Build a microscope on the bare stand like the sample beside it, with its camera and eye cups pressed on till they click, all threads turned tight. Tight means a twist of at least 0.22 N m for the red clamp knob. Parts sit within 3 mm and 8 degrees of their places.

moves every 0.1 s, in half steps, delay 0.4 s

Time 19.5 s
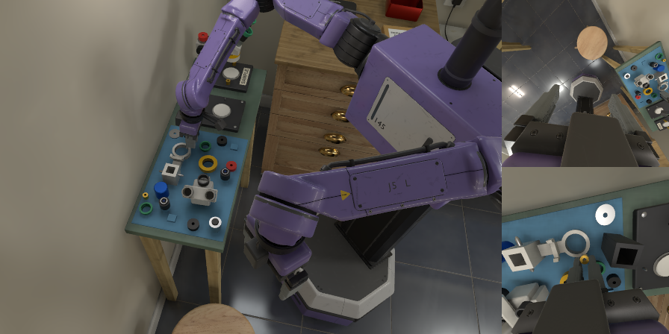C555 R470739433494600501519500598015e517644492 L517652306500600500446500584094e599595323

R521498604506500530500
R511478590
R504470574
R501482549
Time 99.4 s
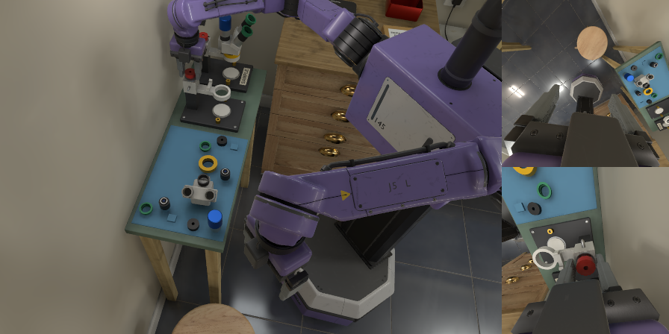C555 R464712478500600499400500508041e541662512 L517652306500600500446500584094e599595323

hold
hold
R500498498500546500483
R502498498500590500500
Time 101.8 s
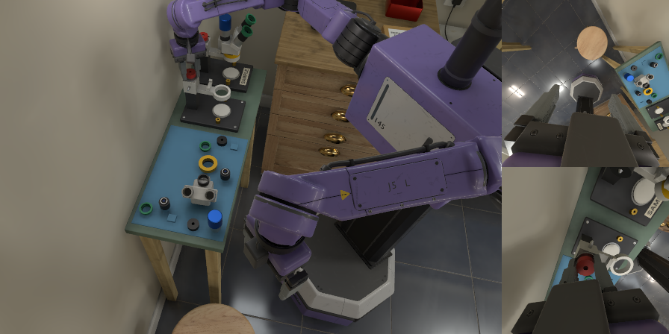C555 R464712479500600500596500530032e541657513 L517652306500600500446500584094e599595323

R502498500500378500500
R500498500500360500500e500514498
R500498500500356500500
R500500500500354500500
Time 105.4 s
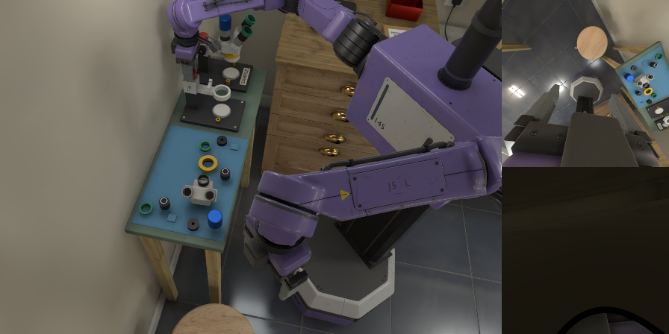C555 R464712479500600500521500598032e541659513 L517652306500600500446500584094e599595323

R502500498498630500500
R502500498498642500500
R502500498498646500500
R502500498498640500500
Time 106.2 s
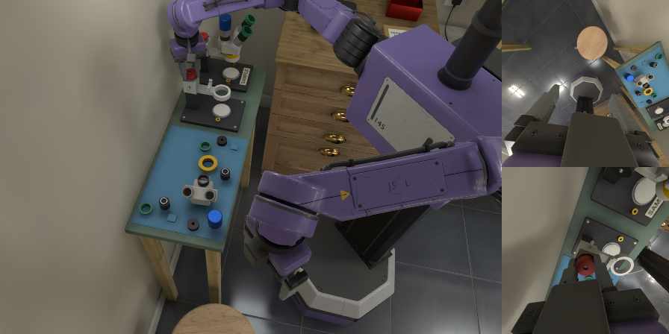C555 R464712479500600500596500530032e541657513 L517652306500600500446500584094e599595323

hold
hold
R500500498500456500510
R500500498500410500509e498510498
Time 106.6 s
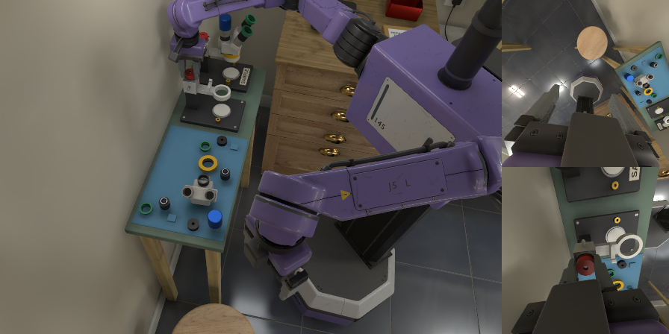C555 R464712479500600500599500486032e541656513 L517652306500600500446500584094e599595323

R500500498500374500500
R502500500500360500500
R502500500500354500500
R502500500500352500500
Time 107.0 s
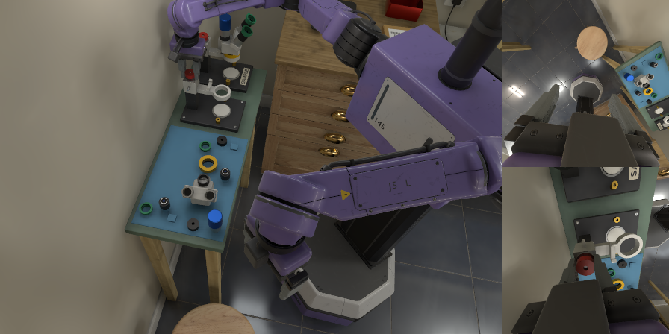C555 R464712479500600500599500489042e541656513 L517652306500600500446500584094e599595323

R500500500500352500500
R500500500500354500500
R500500500500354500500
R500498500500354502500
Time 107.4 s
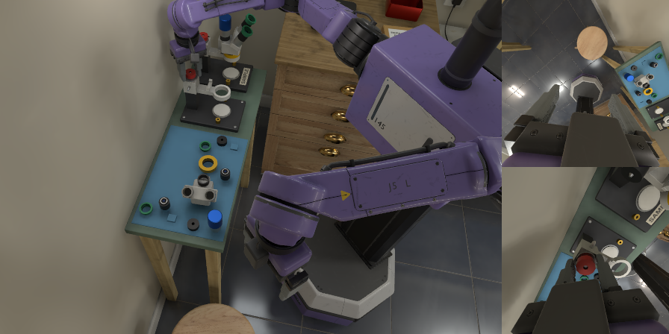C555 R464712478500600499582500558041e541658513 L517652305500600500446500584094e599595323

R500498500500352502500
R500500500500352500500e500514498
R500500500500352500500
R500500500500352500500
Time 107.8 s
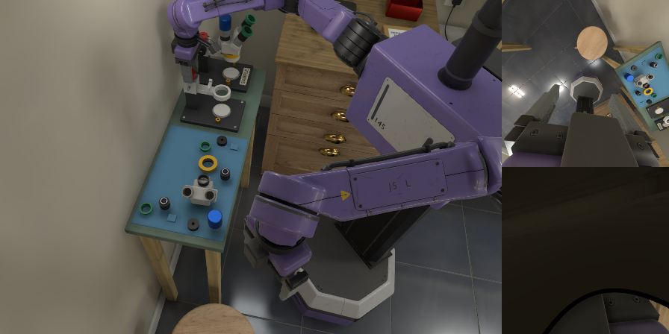C555 R464712478500600500514500599041e541659513 L517652305500600500446500584094e599595323

R500500500500354502500
R500500500500354502500
R500498500500352502500
R502500500500360500500
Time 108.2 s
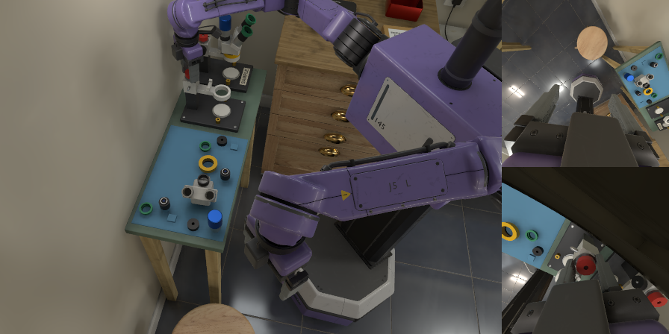C555 R464712478500600499437501578041e541660513 L517652306500600500446500584094e599595323

R500500500500398500500
R500500498500450500483
R500500500500522500500
R500500500500580500500e502500500
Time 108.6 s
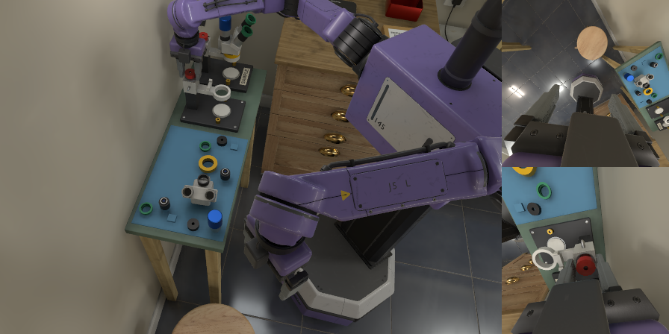C555 R464712478500600499400500508041e541662512 L517652306500600500446500584094e599595323

R500500500500620500500
R500500500500638500500
R502500500500646500500
R502500500500648498500
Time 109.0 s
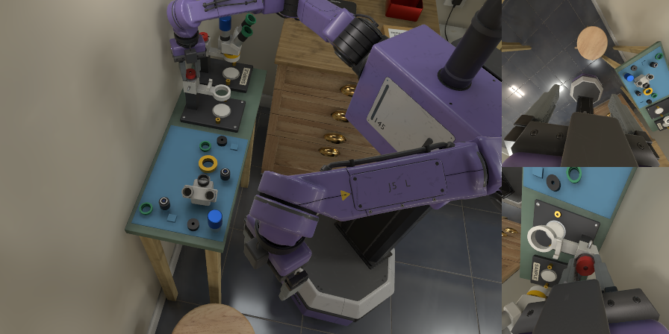C555 R464712478500600499405500470032e541662512 L517652306500600500446500584094e599595323

R502500498500648498500
R502500498500648498500
R502500498500646498500
R502500498500646498500e498496500
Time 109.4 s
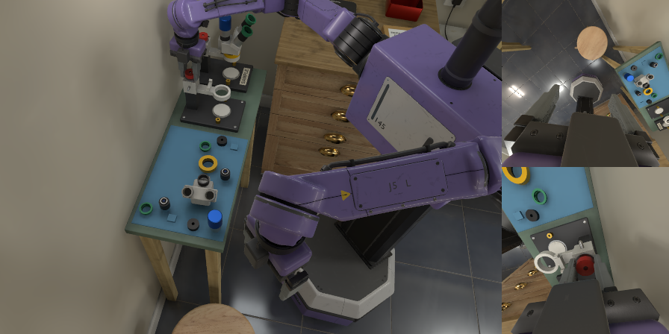C555 R464712478500600499408500539032e541661512 L517652305500600500446500584094e599595323

R502500498500646498500
R502500498500648498500
R502500498498648498500
R502500498498648498500
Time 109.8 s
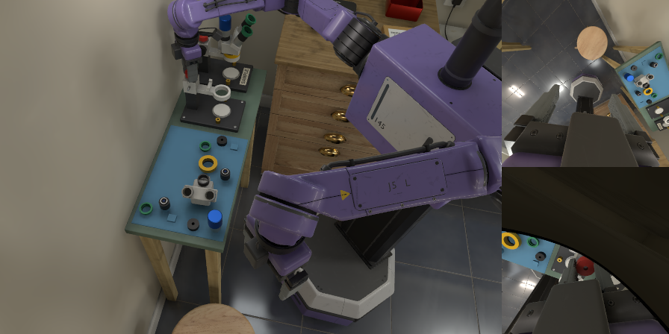C555 R464712478499600499465500594032e541659513 L517652306500600500446500584094e599595323

R502500498498648498500
R502500498500648498500
R502500498500648498500
R502500498500640498500
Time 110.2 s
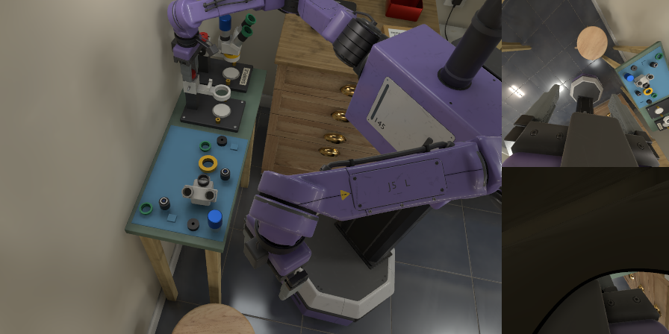C555 R464712479500600500544500590032e541659513 L517652306500600500446500584094e599595323

R502500498500602498500
R502500498500550498510
R502500498500478500509
R500498498500418500500
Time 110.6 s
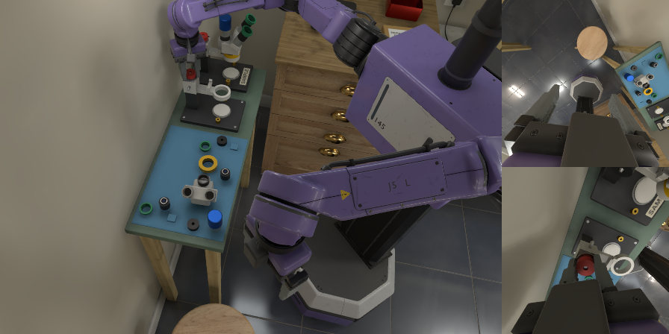C555 R464712479500600500596500529032e541657513 L517652306500600500446500584094e599595323

R500498500500378500500
R500500500500362500500
R500500500500356500500e500514498
R500500500500354500500
